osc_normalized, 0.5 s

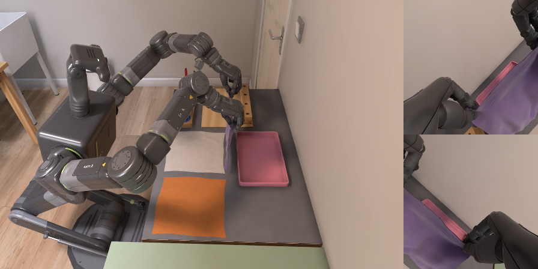R 615 25 261, 11 3 -99, 97 23 11, 0, tips 16 45 124, 22 54 127, 5 50 126, -12 46 122, -28 49 109. L 601 220 260, 10 -1 -99, -98 15 -10, 0, tips 14 -43 125, 25 -49 125, 7 -50 125, -10 -43 56, -22 -42 51. Base. Camera 633 -726 891, -12 73 -67, 99 14 -4

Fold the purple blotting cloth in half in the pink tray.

[0.193, -0.022, -0.166, 0.014, -0.070, -0.003, 1.00, 0.000, 0.000, 0.000, 0.000, 0.000, 0.000, 0.000, 0.000, 0.000, 0.000, 0.000, 0.000, 0.000, 0.000, 0.000, 0.189, -0.043, -0.165, -0.016, -0.066, 0.005, 1.00, 0.000, 0.000, 0.000, 0.000, 0.000, 0.000, 0.000, 0.000, 0.000, 0.000, 0.000, 0.000, 0.000, 0.000, 0.000, 0.000, 0.000, 0.000]
